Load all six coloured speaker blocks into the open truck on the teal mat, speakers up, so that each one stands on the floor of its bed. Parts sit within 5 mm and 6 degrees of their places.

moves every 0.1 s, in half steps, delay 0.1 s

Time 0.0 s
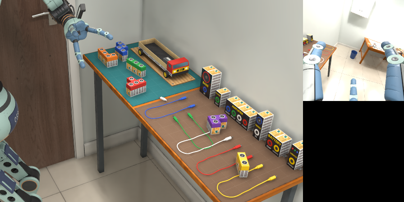C534 R457684607553513416415519450142t500418647i571541647m429541647e384605628

hold
B503500502
B511499507
B521497515
B532496522
B542496528
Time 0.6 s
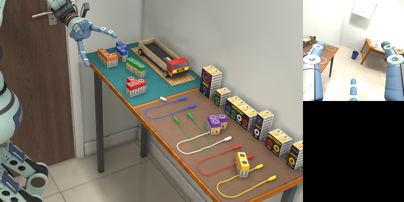C534 R465684611556513418418519447142t500418647i571541647m429541647e392605629

B550496534
B556495539
B562495542
B565495544
B566495546
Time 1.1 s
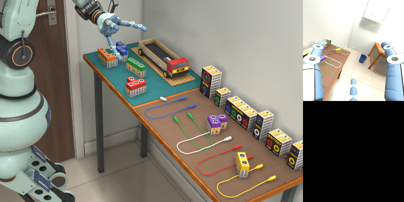C534 R500685631569513429428519434142t500418647i571541647m429541647e421605635

B566495545
B565495544
B559495541
B556495539
B548495533
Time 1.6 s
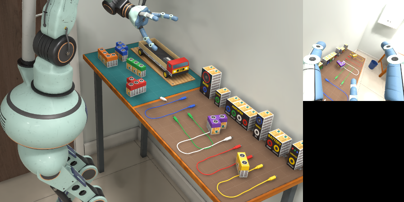C534 R527685652578513439438519424142t500418647i571541647m429541647e451605647

B540496527
B531497522
B520498514
B509499506
hold
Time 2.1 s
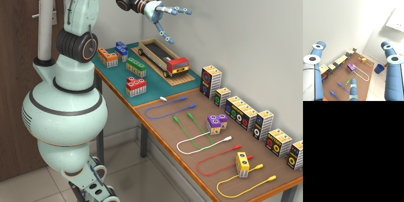C534 R539685665582513445443519420142t500418647i571541647m429541647e463605653

hold
hold
hold
hold
hold
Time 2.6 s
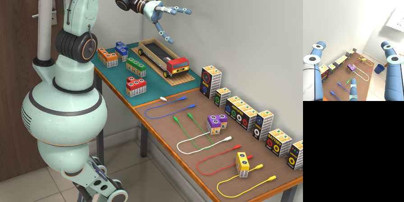C534 R538684664582513445443519420142t500418647i571541647m429541647e463605653

hold
R505516478504514508500t500508500i493496500m507496500
R511536453506530518500t500512500i490494500m510494500
R515554436510542526500t500511500i490494500m510494500
R511564427515550530500t500509499i491495499m509495499
R507570427522554530500t500506500i497498500m503498500
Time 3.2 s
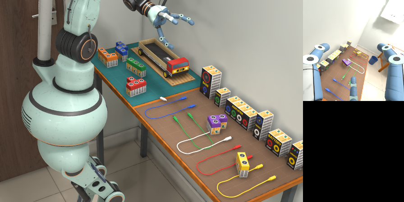C534 R540694653564527428423514437124t500430647i560535647m440535647e469607655

R504574430528556529500i497498500m503498500
R504572440533556526500t500502502i490494501m510494501
R505574448538556522500t500499500i498499500m502499500
R512572459542554518500t500503500i493496500m507496500
R520568465544552512500t500501499i504503499m496503499
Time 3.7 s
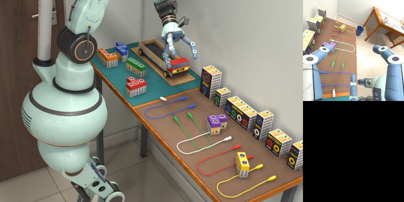C534 R540717634506564423400502493108t500435647i553530647m447530647e484612653

R530564468546552506500
R541558471548550500500
R558556469549550493500i502501500m498501500
R570552466548548484500
R580552456544548479500
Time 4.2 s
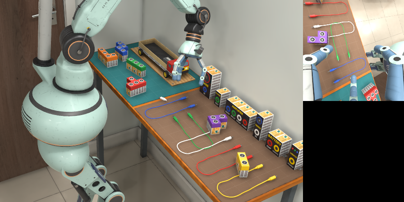C534 R552735627480591464409496541113t500436647i556532647m444532647e499619642

R588552447541546474500
R588556440535540472500
R578556439527534473500
R558550446517526478500
R538540458511518483500
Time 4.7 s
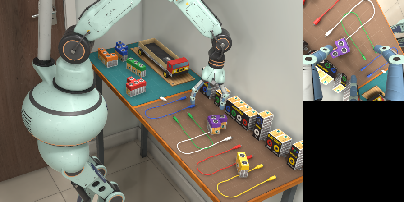C534 R572748613493600495427498569113t500436647i556532647m444532647e511629627

R524530473506512489500
R514518483502506494500
R505508494501502496500
R501502498
R499500502500500500500
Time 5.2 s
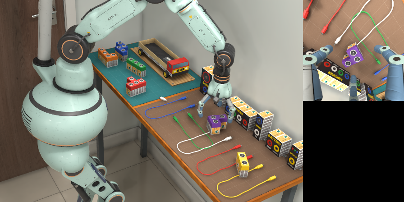C534 R577754608500600500433500574113t500436647i556532647m444532647e514632623

hold
R500500500
Rt500512500i491495500m499500500
Rt500528500i482489501
Rt500527500i482489500
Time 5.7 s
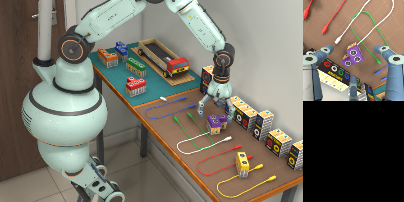C534 R577754608500600500433500574101t500447647i549528647m444532647e514632623

Rt500519499i484491500
Ri485492499
Ri488493500
Rt500501500
hold
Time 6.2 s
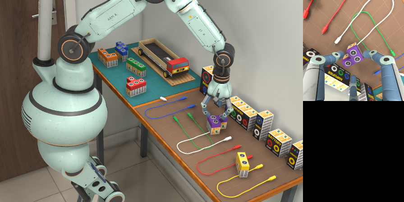C534 R577754608500600500433500574072t500466646i528516647m443532647e514632623

hold
hold
R497506500500502500500
R494514498
R494524498500502500500
R495530496
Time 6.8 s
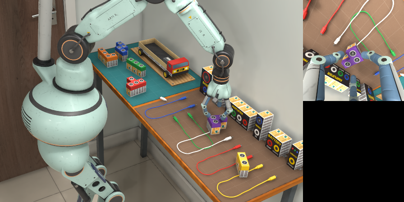C534 R576757608500600500434500575070t500466646i526515647m443532647e514633623

R497536498
R498538499
R502532501
R502522501
R500512500
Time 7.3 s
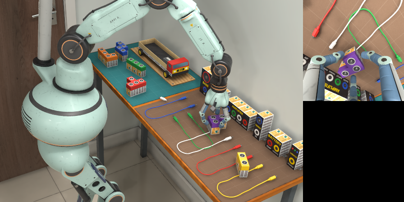C534 R576766607500600500434500575070t500466646i526515647m443532647e518638622

hold
hold
hold
Rt500513500i490494500m511494500
hold
Ri490494499
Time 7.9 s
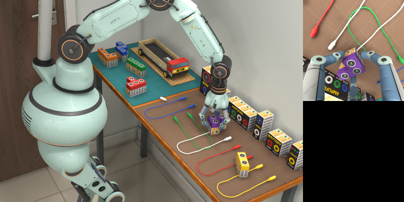C534 R576766607500600500434500575061t500471647i523513647m448530647e518638622

hold
Rt500505499i493497498m506497499
Rt500507499i491495497m509495499
Rt500509499i488494497m511494499
Rt500510498i487493496m512492499
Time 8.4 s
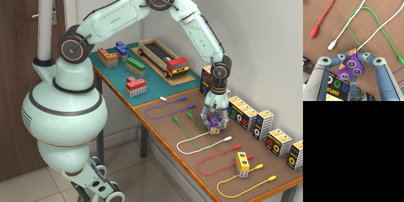C534 R576766607500600500434500575048t500478647i516510647m453528646e518638622

Rt500510496i487492494m514491499
Rt500510495i488491493m515489499
hold
hold
R500474500
